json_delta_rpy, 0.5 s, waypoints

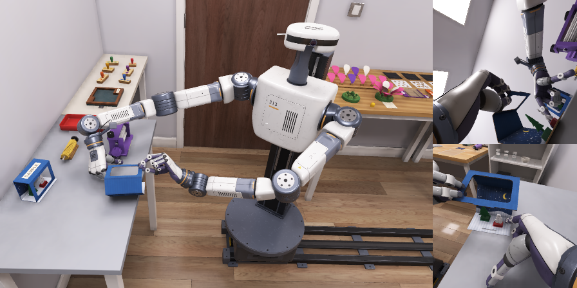R 632 -424 10, -31 38 -87, 85 52 -8, 92, tips 17 -31 114, 25 110 122, 5 40 64, -10 37 58, -21 37 54. L 598 -313 105, 80 -60 0, 28 38 -88, 0, tips 17 -40 124, 26 -54 125, 6 -50 124, -10 -44 56, -22 -42 51. Base. Camera 1176 314 860, -69 -40 -61, -55 84 7

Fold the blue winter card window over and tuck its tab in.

{"right": {"position": {"x": -1.3, "y": -0.2, "z": -7.8}, "rotation": {"roll": -1.1, "pitch": 1.6, "yaw": 0.1}, "grip": 0.93, "thumb": {"thumb_x": 0.1, "thumb_y": 0.0, "thumb_z": 0.0}, "index": {"index_x": -3.9, "index_y": -4.8, "index_z": 1.8}, "middle": {"middle_x": 0.0, "middle_y": -0.5, "middle_z": 0.4}, "ring": {"ring_x": -0.1, "ring_y": -0.6, "ring_z": 0.6}, "little": {"little_x": 0.4, "little_y": 0.0, "little_z": -0.2}}, "left": {"position": {"x": -4.4, "y": -5.2, "z": -25.6}, "rotation": {"roll": 14.4, "pitch": -15.4, "yaw": -1.8}, "thumb": {"thumb_x": -3.9, "thumb_y": -23.3, "thumb_z": -11.1}, "index": {"index_x": -4.7, "index_y": 14.1, "index_z": -6.4}, "middle": {"middle_x": -0.6, "middle_y": 4.8, "middle_z": -2.5}, "ring": {"ring_x": -0.1, "ring_y": -0.2, "ring_z": -0.1}, "little": {"little_x": 0.3, "little_y": 0.0, "little_z": -0.1}}}
